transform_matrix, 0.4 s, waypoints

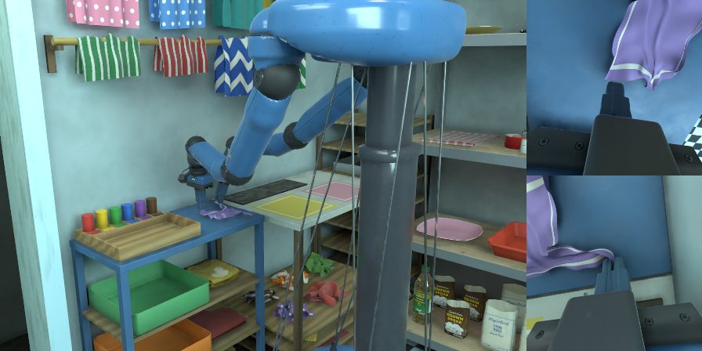R 685 -118 752, 5 38 -92, 100 0 6, 2. L 615 31 777, 5 -9 -100, -100 0 -5, 0. Base. Camera -748 1151 1323, 66 -71 -24, -73 -68 -1
right matrix: -0.017 0.998 0.055 0.685 0.926 -0.005 0.378 -0.118 0.377 0.057 -0.924 0.752; gripper: 0.002
left matrix: -0.005 -0.999 0.048 0.615 -0.996 0.001 -0.086 0.031 0.086 -0.048 -0.995 0.777; gripper: 0.000
base: 0.000 0.000 0.000

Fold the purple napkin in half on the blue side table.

right matrix: -0.017 0.998 0.054 0.685 0.926 -0.005 0.378 -0.118 0.378 0.056 -0.924 0.752; gripper: 0.000
left matrix: 0.000 -1.000 -0.002 0.623 -0.996 0.000 -0.087 0.003 0.087 0.002 -0.996 0.752
